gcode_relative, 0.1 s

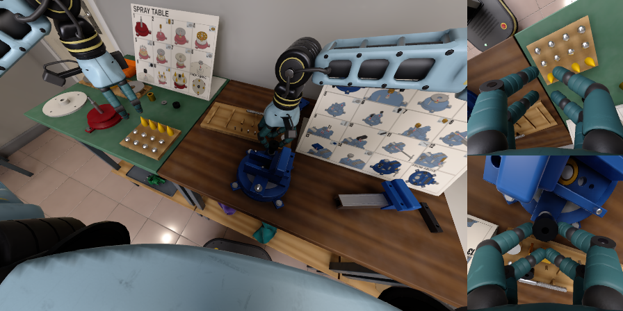R 444 -45 90, 0 0 -100, -23 97 0, 24, tips 18 -20 130, 19 20 131, -19 6 126, -19 -6 126. L 399 350 181, 0 0 -100, 62 79 0, 16, tips 19 17 131, 19 -16 131, -19 -16 131, -19 16 131. Base. Camera 123 15 454, 55 11 -83, 19 -98 0

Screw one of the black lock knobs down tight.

T1 G91 G1 X-0.4 Y0.0 Z0.2 A0.1 B0.0 C-0.4 S25.0
T1 M100 (thumb) 0.0 -3.8 0.7
T1 M100 (index) 0.0 5.3 1.1
T1 M100 (middle) 0.0 2.8 0.5
T1 M100 (ring) 0.0 -3.3 0.4
